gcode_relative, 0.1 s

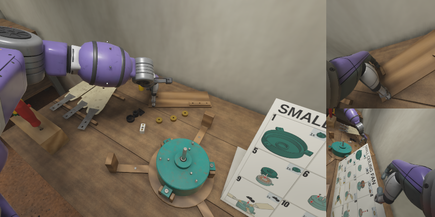R 462 -332 322, 0 0 -100, 61 79 0, 16, tips 17 25 106, 17 69 108, 6 44 74, -10 40 66. L 577 350 20, 1 -2 -100, -87 -49 0, 59, tips 14 4 125, 14 -94 127, 6 -45 63, -10 -42 56. Base. Head 32 47. Camera 160 43 490, 58 36 -73, 53 -85 0

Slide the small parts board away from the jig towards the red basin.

T1 G91 G1 X0.0 Y0.0 Z0.0 A0.0 B0.0 C0.0 S16.1
T2 G91 G1 X4.0 Y-1.7 Z-0.2 A-0.6 B-0.2 C-1.5 S43.6
T2 M100 (ring) 0.0 -0.1 1.6
